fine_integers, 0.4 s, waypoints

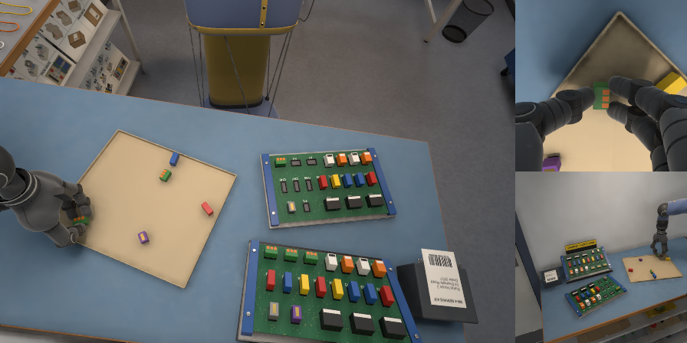R 789 -442 42, 1 0 -100, -99 -16 -1, 12, tips 0 -17 175, 15 17 178, -15 17 177. Camera 986 -111 657, -42 13 -90, 12 99 9
78906,-44169,4169,-23889,20366,-118,1202,0,-1742,17546,1517,1672,17764,-1517,1747,17740

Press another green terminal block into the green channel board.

78887,-44133,6675,-23893,20369,-109,28,0,90,16690,1517,100,17094,-1517,274,17151
